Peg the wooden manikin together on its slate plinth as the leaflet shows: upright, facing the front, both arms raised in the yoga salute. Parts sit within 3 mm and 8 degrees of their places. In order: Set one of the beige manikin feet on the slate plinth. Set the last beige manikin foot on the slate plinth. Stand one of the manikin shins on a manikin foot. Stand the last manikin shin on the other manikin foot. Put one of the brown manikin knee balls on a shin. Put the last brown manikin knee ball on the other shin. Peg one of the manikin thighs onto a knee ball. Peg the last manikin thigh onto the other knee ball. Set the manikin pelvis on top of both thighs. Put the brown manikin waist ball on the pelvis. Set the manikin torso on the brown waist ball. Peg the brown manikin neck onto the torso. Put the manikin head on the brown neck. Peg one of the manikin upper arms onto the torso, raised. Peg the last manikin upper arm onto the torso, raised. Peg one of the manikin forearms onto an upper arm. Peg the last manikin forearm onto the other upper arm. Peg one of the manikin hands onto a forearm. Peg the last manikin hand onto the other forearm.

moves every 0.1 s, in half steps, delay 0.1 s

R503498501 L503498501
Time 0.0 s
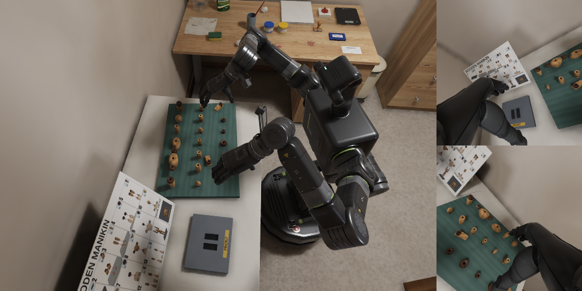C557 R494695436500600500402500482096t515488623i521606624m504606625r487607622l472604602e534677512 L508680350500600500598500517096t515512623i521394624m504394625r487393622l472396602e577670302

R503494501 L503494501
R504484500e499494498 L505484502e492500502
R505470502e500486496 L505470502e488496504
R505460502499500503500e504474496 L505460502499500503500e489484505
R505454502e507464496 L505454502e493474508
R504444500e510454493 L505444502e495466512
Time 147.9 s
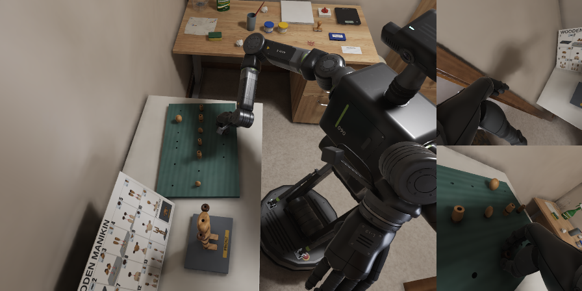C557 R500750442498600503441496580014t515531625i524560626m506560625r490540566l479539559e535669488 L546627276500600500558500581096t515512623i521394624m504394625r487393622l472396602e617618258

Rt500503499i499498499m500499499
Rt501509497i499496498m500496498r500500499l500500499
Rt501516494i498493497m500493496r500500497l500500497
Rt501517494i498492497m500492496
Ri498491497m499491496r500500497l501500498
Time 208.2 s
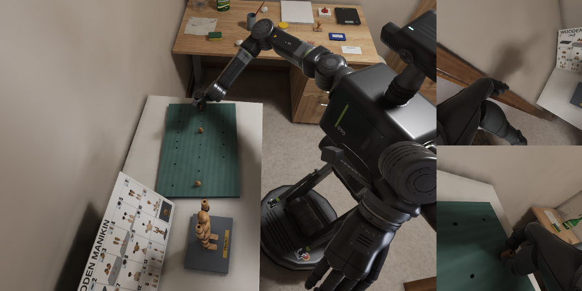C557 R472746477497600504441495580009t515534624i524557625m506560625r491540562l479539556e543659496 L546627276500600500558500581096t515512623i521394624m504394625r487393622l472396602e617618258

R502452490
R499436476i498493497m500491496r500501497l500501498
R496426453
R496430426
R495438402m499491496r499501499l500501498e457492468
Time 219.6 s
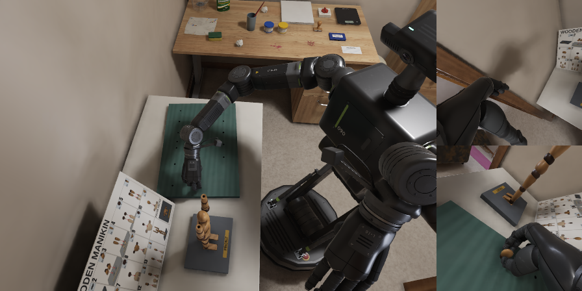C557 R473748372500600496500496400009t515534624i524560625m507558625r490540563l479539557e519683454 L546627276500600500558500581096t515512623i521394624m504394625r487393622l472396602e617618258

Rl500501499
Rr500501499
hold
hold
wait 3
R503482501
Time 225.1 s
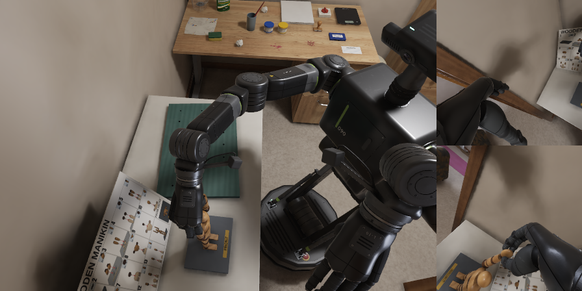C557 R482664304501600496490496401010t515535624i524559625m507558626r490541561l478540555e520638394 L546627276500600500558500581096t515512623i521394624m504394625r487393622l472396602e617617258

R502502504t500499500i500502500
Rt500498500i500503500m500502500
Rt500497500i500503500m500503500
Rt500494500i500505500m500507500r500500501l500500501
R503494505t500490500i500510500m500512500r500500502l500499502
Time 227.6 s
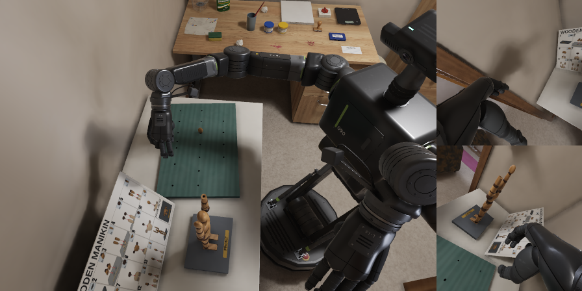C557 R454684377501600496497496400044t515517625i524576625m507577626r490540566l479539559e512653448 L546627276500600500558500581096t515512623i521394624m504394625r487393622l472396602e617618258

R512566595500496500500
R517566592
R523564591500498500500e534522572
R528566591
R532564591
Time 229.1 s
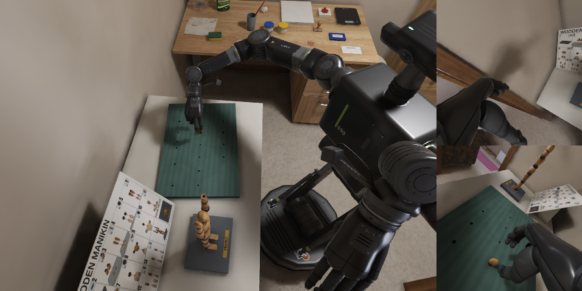C557 R473735441500600496500496400044t515517625i524576625m507577626r490540566l479539559e539668491 L546627277500600500558500581096t515512623i521394624m504394625r487393622l472396602e617618258

hold
hold
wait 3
R501496497
R502496495
hold
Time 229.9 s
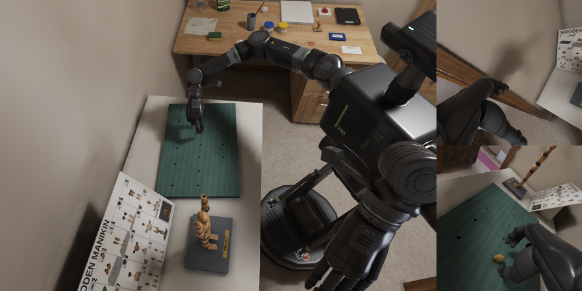C557 R473738442500600496500496400044t515517625i524576625m507577626r490540566l479539559e539668491 L546627276500600500558500581096t515512623i521394624m504394625r487393622l472396602e617618258

hold
hold
R502508499t500506500i500495500m500494500
R499520498t500511500i500490500m500488500e492502493
R499530498502498499500t500513500i500488500m500487500
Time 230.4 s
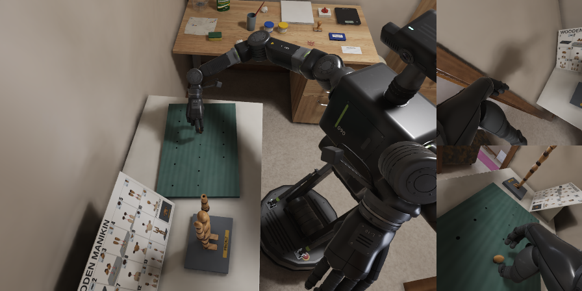C557 R473739442500600496500496400038t515521625i524573625m507573626r490540566l479539559e539669491 L546627276500600500558500581096t515512623i521394624m504394625r487393622l472396602e617618258

R498530496t500512500i500488500m500487499
R501530497t500507500m500494499
R502526499501500502500t500504500i499495500m500495500
R504518498t500502499i499499500m499499500
R504512498t500504498i499498499m499497499r500500498l500500499
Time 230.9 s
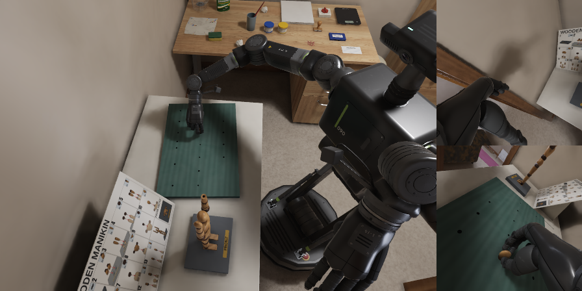C557 R472747441500600497501497400011t515533625i524559626m507559626r490540566l479539559e537671488 L546627276500600500558500581096t515512623i521394624m504394625r487393622l472396602e617618258

Rr500500497l500500498
Rt501505499i500497499r500500497l500500497
R502498499i500498500r500500497
Rr500501498l500501498
Rt500504499
hold
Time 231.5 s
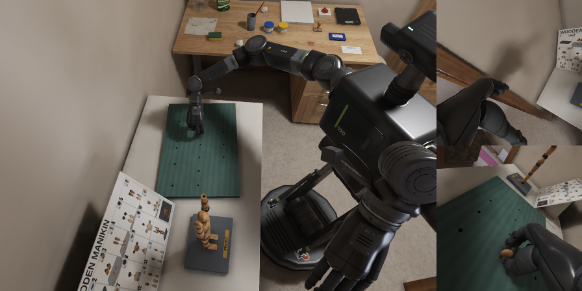C557 R472748441500600497501497400009t515534624i524559625m506558625r490541561l478540556e537672488 L546627276500600500558500581096t515512623i521394624m504394625r487393622l472396602e617618258

hold
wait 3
R502482499
R501462497
R498438487
R495422471
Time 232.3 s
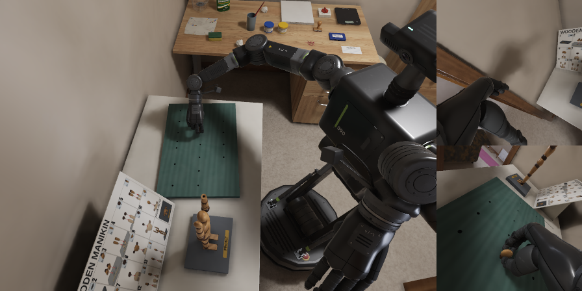C557 R472745441500600497501497400009t515534624i524559626m506558625r490541561l478540555e537671489 L546627276500600500558500581096t515512623i521394624m504394625r487393622l472396602e617618258

R490414449500502500500
R485414429
R480418416500502500500
R478422412500504500500
R478426408e461486459
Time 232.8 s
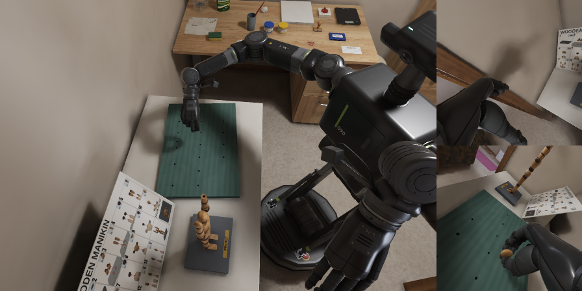C557 R469726428500600497500497400009t515534624i524559626m506558625r490541561l478540555e534667487 L546627276500600500558500581096t515512623i521394624m504394625r487393622l472396602e617618258

R481428409500504500500
R483428408
R486430406498504501500
R491432406498504501500
R494430404500504500500
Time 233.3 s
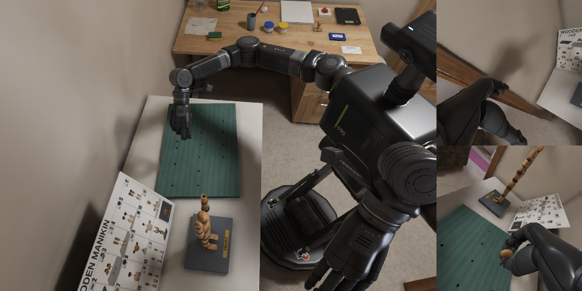C557 R463708405500600497497497400009t515534624i524559626m506558625r490541561l478540555e524664475 L546627276500600500558500581096t515512623i521394624m504394625r487393622l472396602e617618258

R499432404500504500500
R502434403501504502500e469472439
R509436402501504502500e470466437
R514436403498504501500
R519438403498504501500
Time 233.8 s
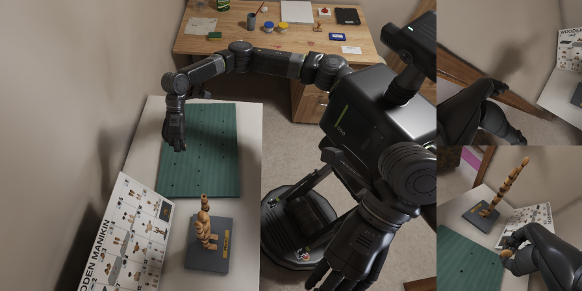C557 R463691380500600497493497400009t515534624i524559626m506558625r490541561l478540555e515658459 L546627276500600500558500581096t515512623i521394624m504394625r487393622l472396602e617618258

R523438403
R528438403500504500500
R531438406
R536438406e493462428
R539438409e497458428
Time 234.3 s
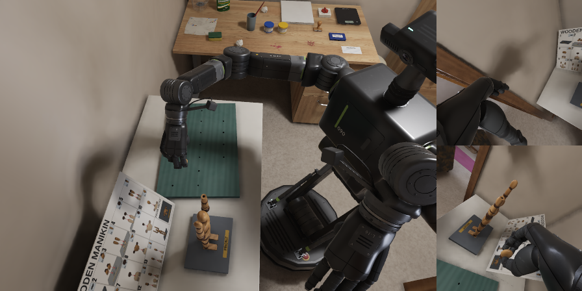C557 R468676356500600497490497401009t515534624i524559626m506558625r490541561l478540555e511650442 L546627276500600500558500581096t515512623i521394624m504394625r487393622l472396602e617618258

R545438412e502458432
R552438416i500497499r500500499
R553446422
R548462431
R537478448
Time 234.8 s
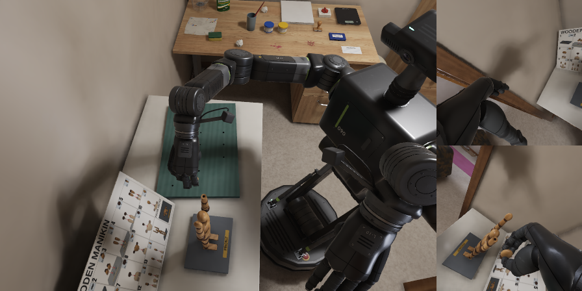C557 R480661333500600497490497401009t515534624i524558625m506558625r490541561l478540555e511640424 L546627276500600500558500582096t515512623i521394624m504394625r487393622l472396602e617618258

R524496468498502501500
R512504487
hold
hold
hold
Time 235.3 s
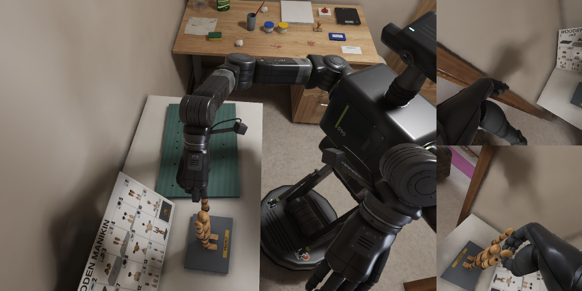C557 R485659324499600496489496401009t515534624i524558625m506558625r490541560l478540555e512639418 L546627276500600500558500581096t515512623i521394624m504394625r487393622l472396602e617618258

hold
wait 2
R501500506
hold
R501498506
hold
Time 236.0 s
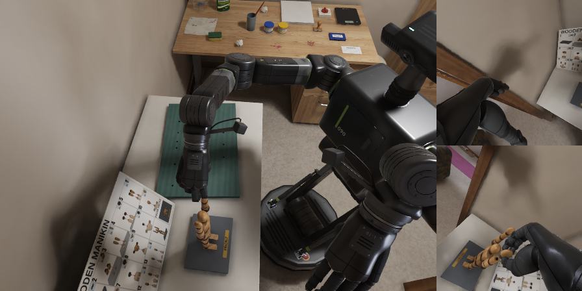C557 R485660325500600496489496401009t515534624i524558625m506558625r490541560l478540555e512639419 L546627276500600500558500581096t515512623i521394624m504394625r487393622l472396602e617618258

hold
hold
R502504504500496500500
R502510504
R502514504497496499500
R500510504
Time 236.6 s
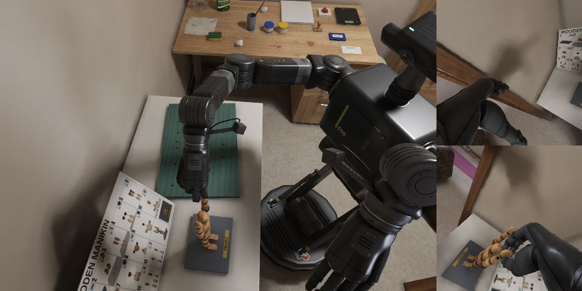C557 R485661325500600496491496400009t515534624i524558625m506558625r490541560l478540555e512640419 L546627276500600500558500581096t515512623i521394624m504394625r487393622l472396602e617618258

R500510504
R501510502
R503508501
hold
R502498504
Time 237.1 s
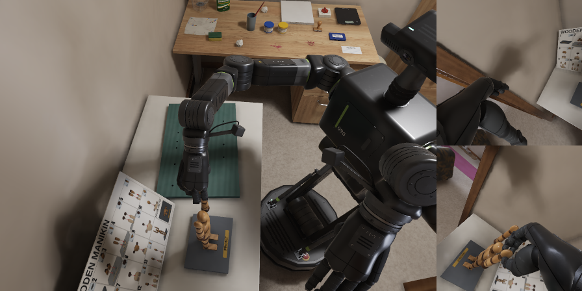C557 R485664325500600495492495400009t515534624i524558625m506558625r490541560l478540555e511642420 L546627276500600500558500581096t515512623i521394624m504394625r487393622l472396602e617618258

hold
hold
R502502504t500503499i499498499
R502508504t500501500i500499500m500499500
R502508504t500499500i500501500m500501500e500496504
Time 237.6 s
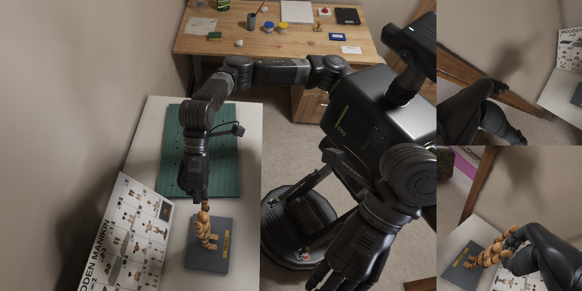C557 R485664325500600495492495400009t515534624i524558625m506558625r490541560l478540555e511642420 L546627276500600500558500581096t515512623i521394624m504394625r487393622l472396602e617618258

R501504502t500499500i500501500e500498500
Rt500498500i500502500m500502500e500498496
R502498504t500498500i500503500m500503500
Rt500495500i500506500m500506500r500500501l500500501
R502494504t501490500i500511500m500511500r500500502l500500502
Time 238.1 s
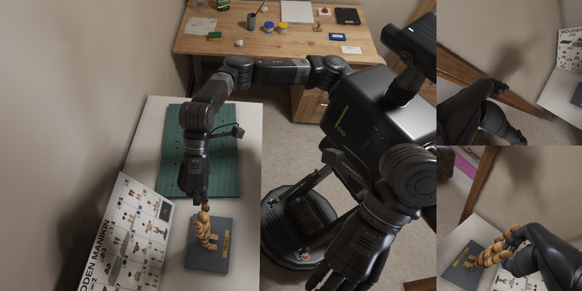C557 R485666325500600495492495400015t514531624i524562625m506561625r490541560l478540555e511642420 L546627276500600500558500581096t515512623i521394624m504394625r487393622l472396602e617618258

R502480504t501486500i500514500m500515500l501499503
R504458503t500488500i500512500m500513500r500500502l501499503
R512440510502506504500r500500502
R526436521503514505500r500500502
R543450537504524507500r500500502l500500501
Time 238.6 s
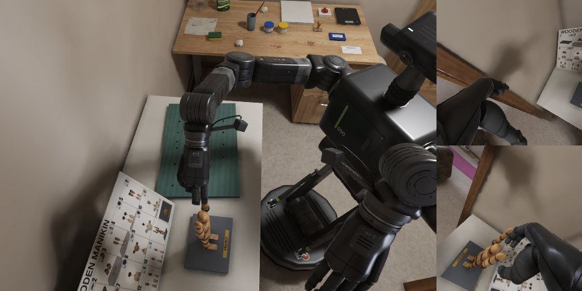C557 R486657326499600496489496401047t515516624i524578625m506578625r490541564l479539559e512638420 L546627276500600500558500581096t515512623i521394624m504394625r487393622l472396602e617618258

R556472550504530509500e504466565
R558494558505532511500r500499501
R556508559507534510500
R550522560508534507500
R545530558508532507500
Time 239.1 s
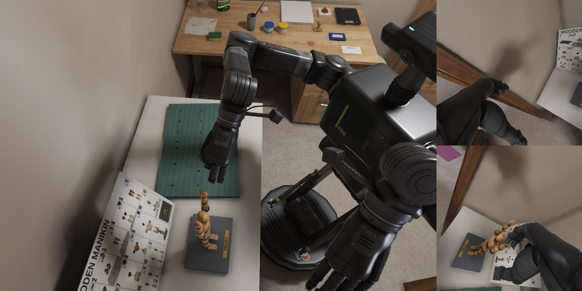C557 R499654339490599502463498407048t514515624i524578625m506579625r490540566l479539560e513630434 L546627276500600500558500581096t515512623i521394624m504394625r487393622l472396602e617618258

R534542554508530507500
R524548544505524506500
R514546529504516503500
R507536514503508501500e500504504
R502520504
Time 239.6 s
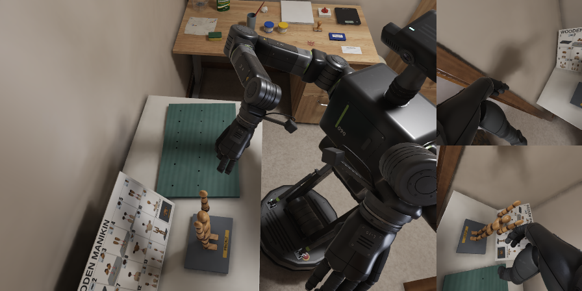C557 R505665350486599509445500417048t514515624i524578625m506579625r490540566l479539560e514631443 L546627276500600500558500581096t515512623i521394624m504394625r487393622l472396602e617618258

hold
hold
hold
hold
hold
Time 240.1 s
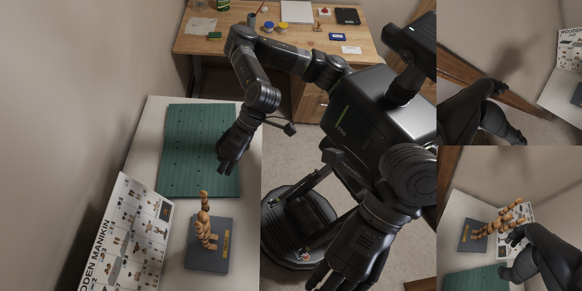C557 R505667349486599510444500417048t514515624i524578625m506579625r490540566l479539560e514631443 L546627276500600500558500581096t515512623i521394624m504394625r487393622l472396602e617618258

hold
hold
hold
hold
